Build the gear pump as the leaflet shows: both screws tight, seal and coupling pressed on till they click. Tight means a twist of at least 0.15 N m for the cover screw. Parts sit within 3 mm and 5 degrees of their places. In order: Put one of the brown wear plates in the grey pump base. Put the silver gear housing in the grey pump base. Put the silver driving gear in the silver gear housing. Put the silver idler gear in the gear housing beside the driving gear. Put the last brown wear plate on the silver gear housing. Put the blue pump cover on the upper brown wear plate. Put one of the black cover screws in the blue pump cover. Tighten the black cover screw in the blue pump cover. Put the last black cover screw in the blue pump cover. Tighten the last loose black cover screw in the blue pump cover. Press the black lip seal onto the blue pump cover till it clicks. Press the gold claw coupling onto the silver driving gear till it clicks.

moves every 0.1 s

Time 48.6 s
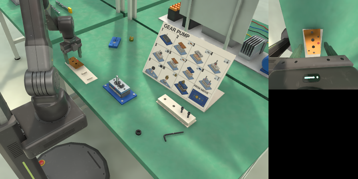C544 R416715532500600500570500571076e403576488

hold
hold
R500505499
R500510498
R500511498500501500500
R500509499
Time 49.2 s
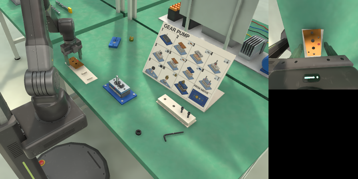C544 R416719531500600500571500571076e403578491

hold
hold
hold
R501500499501500500470
hold
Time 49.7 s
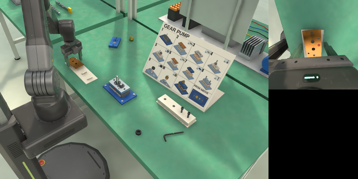C544 R416720531500600500571500570076e403578492

R500499499500500500500
R500499499
hold
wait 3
R502491498500495500500
R506483495500489500500
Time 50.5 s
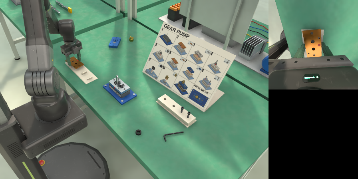C544 R416719531500600500569500572058e403578491

R517475485500477500500
R528472476500465500500
R535474471500458500500
R537479469500455500500
R537483469500453500500
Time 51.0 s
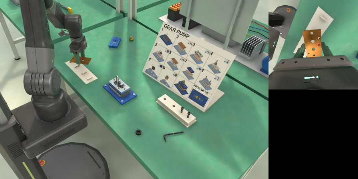C544 R430706520500600500513500599058e411570474

R537486469500453499500
R536487469499453499500
R536487470499453499500
R535487471500453499500
R535487471500453499500
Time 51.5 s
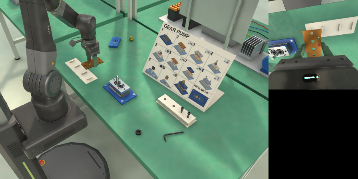C544 R449700504500600501433499574058e416566460

R535487470499453499500
R536487470499453499500
R537488470500453499500
R538488469500453500500
R540490467499453499500
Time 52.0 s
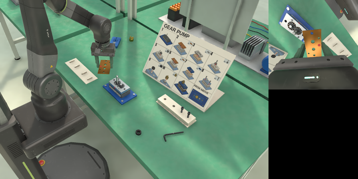C544 R468693488499600501400499497058e419565452

R541493467499455499500
R536501471499461499500
R528509477500469499500
R516511487500481499500
R506509495499491499500
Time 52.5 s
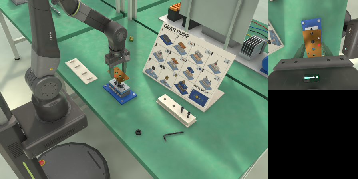C544 R484695475500600501421500439058e428566452

R501505499499496500500
R500503500
hold
hold
hold
hold
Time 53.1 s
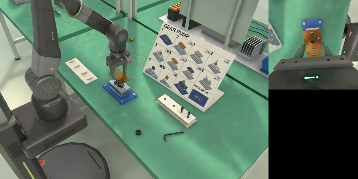C544 R485697475500600500423500436058e430567454

R499499500
R498499500
hold
R499499500
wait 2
R499503501
R499507501
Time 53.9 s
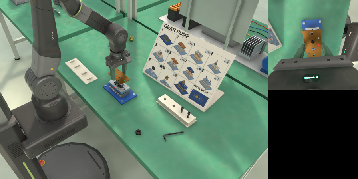C544 R484697475500600500423500436058e430567454

R499512500
R499516500
R499520500
R500521500
R500518499
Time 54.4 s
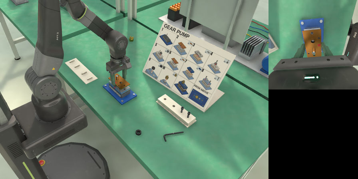C544 R484707476500600500423500436058e437570460

R499513499
R499507500
hold
R499501499
hold
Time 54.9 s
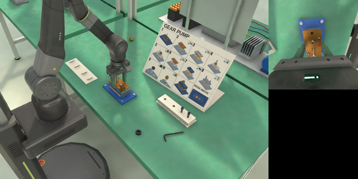C544 R484710475500600500423500436058e440571462

hold
hold
hold
R499499500500500500515
R499499500500500500512
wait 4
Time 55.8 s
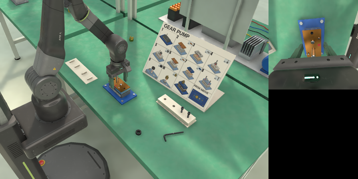C544 R484710475500600500423500436073e440571462

hold
hold
hold
hold
R500492499
R500483499
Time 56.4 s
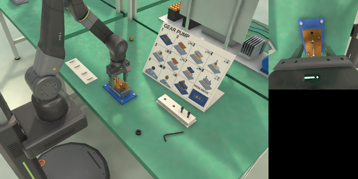C544 R484709475500600500423500436070e439571461

R499475499
R499471501500500500506
R498471508500502500500
R497475519500505500500
R496485539500508500500
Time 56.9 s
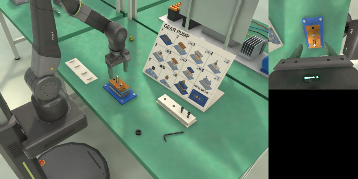C544 R484695479500600500421500439076e428567454

R494494556500511500500
R493503566500513501500
R492507568500515501500
R492510569500516500500
R492511568501516500500
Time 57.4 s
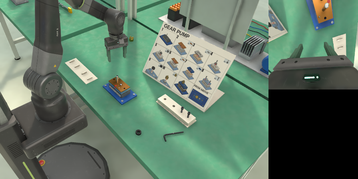C544 R480696512500600499409499460076e431571471

R493511568501516500500
R493510568501516500500
R493510568501517500500
R492511568501517500500
R492511568501516500500
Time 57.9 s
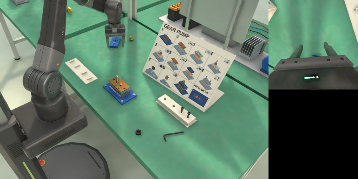C544 R476701549500600499401500489076e433583493

R493511568501515500500
R494513567501515500500
R493515564501514500500
R494518553501512500500
R496520539501509500500
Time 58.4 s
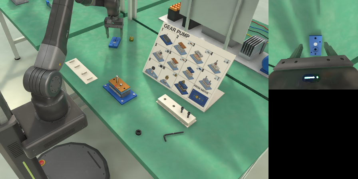C544 R472709583500600499401500515076e433601515

R498517522501505500500
R500511508501502500500
R500505501501501500500
hold
R500500499
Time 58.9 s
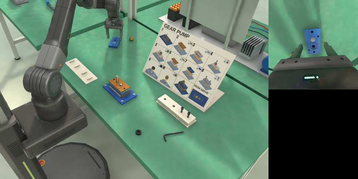C544 R472715589500600500402500520076e433607520

hold
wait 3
R501499498
hold
R500498498
hold
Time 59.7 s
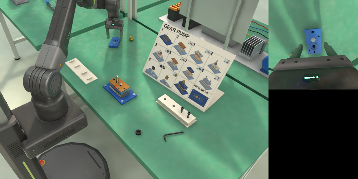C544 R472715589500600500402500520076e434607520

hold
R499508499
R498517499
R498520499
R499515499
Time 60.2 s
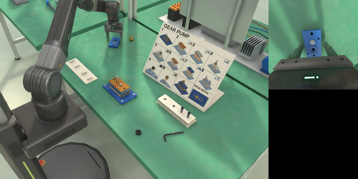C544 R471721589500600500402500520076e434610522

R500508499
hold
hold
R500498499500500500470
R500499499
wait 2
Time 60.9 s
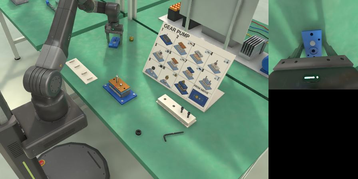C544 R471723589500600500402500520073e434611523

hold
hold
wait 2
R500491496500499500500
R501483491500497500500
R503475475501494500500
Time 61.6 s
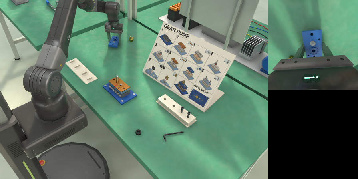C544 R472720588500600499402500518058e434608521

R504472458501492500500
R506473445500489500500
R506477439499487500500
R507481437499486500500
R507483436500486500500
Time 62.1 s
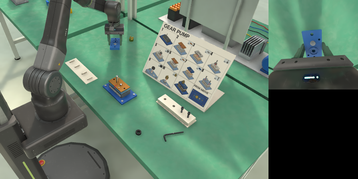C544 R475708560500600500400500497058e434589502

R507484435500485500500
R507484434499485500500
R507484435499485500500
R507484436500485500500
R507484436500485500500
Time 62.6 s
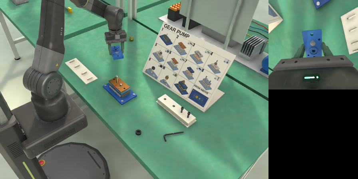C544 R479700526500600501405500470058e433575480

R507484435499485499500
R507484435499485499500
R506485435499486500500
R507487436499487500500
R507491438499487500500
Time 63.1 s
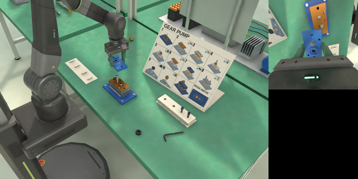C544 R482693492500600500416500446058e428567458

R506499448500490500500
R504506461500493500500
R502508479499496499500
R501507493499498499500
R500505499499499500500
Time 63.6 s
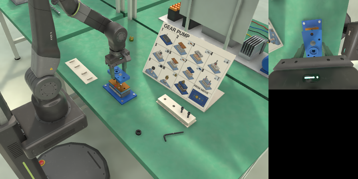C544 R484695475500600500423500436058e428566452

hold
hold
R500499500
hold
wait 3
R499499501
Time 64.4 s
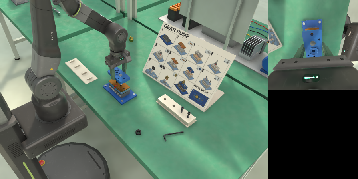C544 R485696475500600500423500436058e429567453

hold
hold
hold
R499503499
R500508499
R500511499
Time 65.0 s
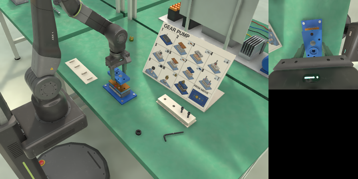C544 R484698475500600500423500436058e430567454

R500511500
R499512500
R499512500
R499512499
R499512499
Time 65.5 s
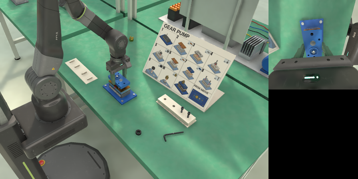C544 R484705475500600500423500436058e436569459

R499511500
R499509500
R499505499
R500501499
hold
hold
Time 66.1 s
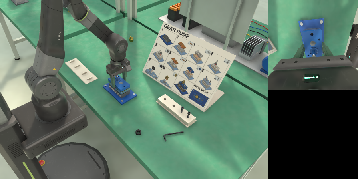C544 R485709475500600500423500436058e439571461

R499501500500500500514
R499501500500500500512
hold
hold
hold
hold
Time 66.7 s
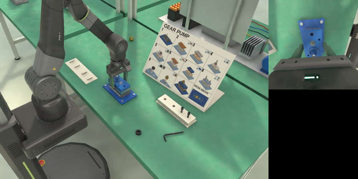C544 R484709475500600499423500436070e439571461

hold
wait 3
R500492499
R500483499
R499475500
R500472499500499500460
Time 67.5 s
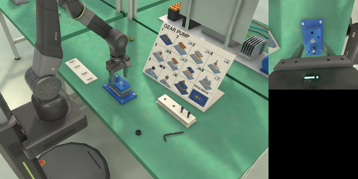C544 R485701475500600500423500436070e434569457

R508472495500498500460
R519475489500496500460
R533484482500494500470
R544493476500492500500
R549499474500491500500
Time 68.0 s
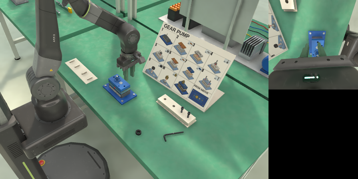C544 R500692467500600500430500428030e435568452

R549502473500491500500
R549504473500490500500
R549505473499489499500
R549505473499489499500
R549505473500490499500
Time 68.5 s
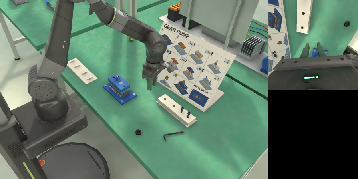C544 R527695452500600500445500416028e454575451

R549505473500490499500
R548506473500490499500
R548507474499491500500
R546510475499491500500
R539514478500492499500
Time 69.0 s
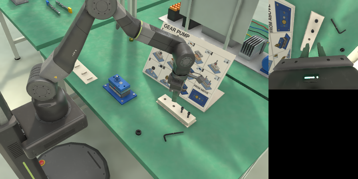C544 R553699439499600500461500408028e475587446

R530516483500494499500
R518513490500497499500
R507509496500498499500
R500504499
R499502500
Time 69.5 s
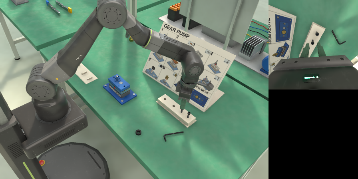C544 R560705435500600500465500406028e483594444

hold
hold
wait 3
R498498501
R497498501
hold
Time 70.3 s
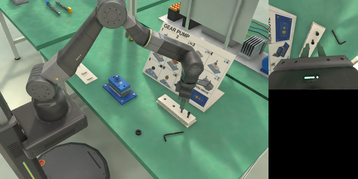C544 R559705435500600500465500406028e483594444

hold
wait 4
R500505501
R500511501
R500513501
R499509501
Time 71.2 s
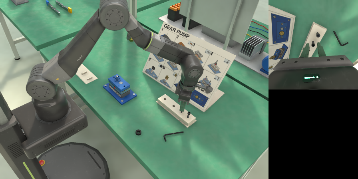C544 R560710435500600500465500406028e485596444

R499504500
R499501500
hold
R499499500500500500472
R498499500
hold
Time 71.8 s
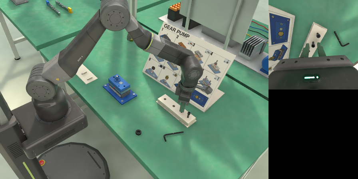C544 R560710435500600500465500406020e486597444

hold
hold
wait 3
R499491500
R498482501
R492473504500497500500
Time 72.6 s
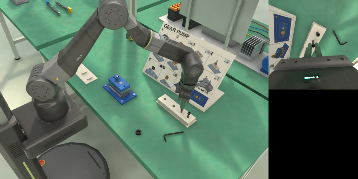C544 R560706436500600500466500406012e484595444

R484469509500494500500
R470471517500491500500
R459476524500488500500
R453481528500486500500
R451485528500485500500
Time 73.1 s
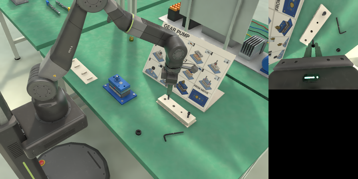C544 R541693446501600500485500401012e467582448

R451487528500484500500
R451487529500484501500
R450488529500484501500
R450488528500483501500
R451488528500483500500
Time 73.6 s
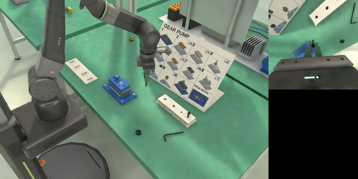C544 R515687461500600499516499401012e446571451

R451488528501484500500
R451488529501484501500
R451489529500484501500
R451491529500485501500
R452494528501486501500
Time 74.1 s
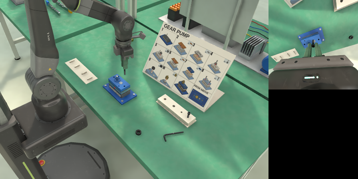C544 R489682477500600499544499410012e425565449

R457501525501488500500
R466507520500491500500
R480510512500495501500
R493509505501498501500
R499506501
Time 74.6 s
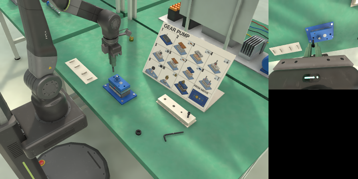C544 R477685484500600500554500416012e419564448

hold
R500501500
hold
hold
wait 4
R501500499
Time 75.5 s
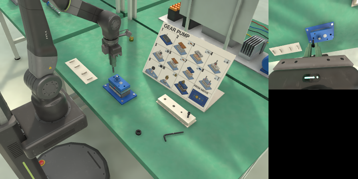C544 R477686484500600500554500416012e419564448

hold
R500500500
hold
R499501500
R499506499
